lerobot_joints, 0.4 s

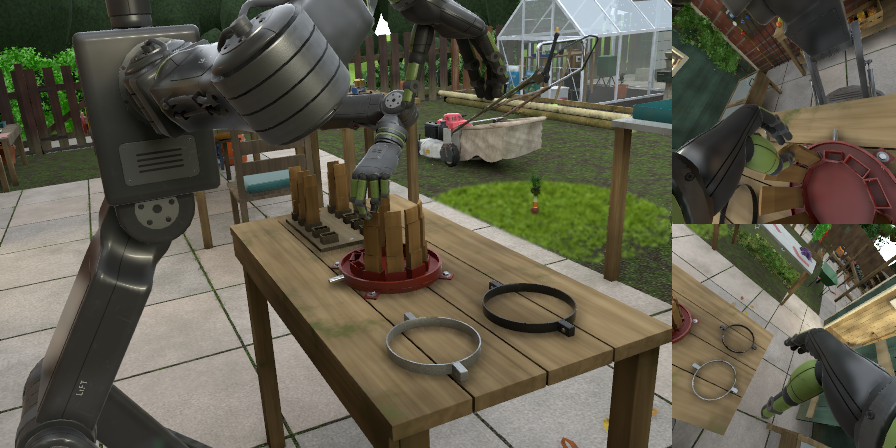R joints 114 84 -79 128 -92 89 -136, 378 -332 1186, 0 0 -100, 100 0 0, 96, tips 15 -12 123, 21 106 124, 4 106 125, -13 107 122, -28 104 102. L joints 66 16 -72 73 106 -96 -93, 416 19 922, -6 -4 -100, 84 54 -7, 17, tips 15 -31 124, 23 -63 125, 7 -63 125, -10 -40 63, -21 -38 58. Torso joints 467. Base. Camera -54 -1004 1286, 34 88 -32, 92 -38 -8
{"right_j1.pos": 113.7, "right_j2.pos": 83.8, "right_j3.pos": -78.8, "right_j4.pos": 127.5, "right_j5.pos": -92.4, "right_j6.pos": 89.3, "right_j7.pos": -136.4, "right_grip.pos": 100, "right_thumb_x.pos": 15.0, "right_thumb_y.pos": -12.0, "right_thumb_z.pos": 123.1, "right_index_x.pos": 21.1, "right_index_y.pos": 105.6, "right_index_z.pos": 124.2, "right_middle_x.pos": 4.0, "right_middle_y.pos": 106.3, "right_middle_z.pos": 125.3, "right_ring_x.pos": -12.5, "right_ring_y.pos": 106.7, "right_ring_z.pos": 121.6, "right_little_x.pos": -28.1, "right_little_y.pos": 104.4, "right_little_z.pos": 102.2, "left_j1.pos": 65.8, "left_j2.pos": 16.5, "left_j3.pos": -71.7, "left_j4.pos": 72.7, "left_j5.pos": 105.8, "left_j6.pos": -95.5, "left_j7.pos": -92.5, "left_grip.pos": 18, "left_thumb_x.pos": 14.8, "left_thumb_y.pos": -30.9, "left_thumb_z.pos": 124.3, "left_index_x.pos": 23.5, "left_index_y.pos": -62.8, "left_index_z.pos": 125.2, "left_middle_x.pos": 6.5, "left_middle_y.pos": -63.0, "left_middle_z.pos": 125.2, "left_ring_x.pos": -9.7, "left_ring_y.pos": -40.4, "left_ring_z.pos": 62.8, "left_little_x.pos": -21.2, "left_little_y.pos": -38.2, "left_little_z.pos": 57.6, "t1.pos": 467.0, "forward.pos": 0.0, "left.pos": 0.0, "turn_left.pos": 0.0}

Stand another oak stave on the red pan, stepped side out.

{"right_j1.pos": 113.8, "right_j2.pos": 83.7, "right_j3.pos": -78.7, "right_j4.pos": 127.6, "right_j5.pos": -92.4, "right_j6.pos": 89.4, "right_j7.pos": -136.2, "right_grip.pos": 100, "right_thumb_x.pos": 14.9, "right_thumb_y.pos": -12.0, "right_thumb_z.pos": 123.1, "right_index_x.pos": 21.1, "right_index_y.pos": 105.6, "right_index_z.pos": 124.3, "right_middle_x.pos": 3.9, "right_middle_y.pos": 106.3, "right_middle_z.pos": 125.3, "right_ring_x.pos": -12.6, "right_ring_y.pos": 106.7, "right_ring_z.pos": 121.6, "right_little_x.pos": -28.2, "right_little_y.pos": 104.3, "right_little_z.pos": 102.2, "left_j1.pos": 66.5, "left_j2.pos": 27.1, "left_j3.pos": -66.5, "left_j4.pos": 82.8, "left_j5.pos": 108.9, "left_j6.pos": -96.1, "left_j7.pos": -84.2, "left_grip.pos": 18, "left_thumb_x.pos": 14.8, "left_thumb_y.pos": -31.0, "left_thumb_z.pos": 124.3, "left_index_x.pos": 23.4, "left_index_y.pos": -63.1, "left_index_z.pos": 125.3, "left_middle_x.pos": 6.6, "left_middle_y.pos": -63.1, "left_middle_z.pos": 125.2, "left_ring_x.pos": -9.7, "left_ring_y.pos": -40.4, "left_ring_z.pos": 65.9, "left_little_x.pos": -21.5, "left_little_y.pos": -38.6, "left_little_z.pos": 59.2, "t1.pos": 467.0, "forward.pos": 0.0, "left.pos": 0.0, "turn_left.pos": 0.0}
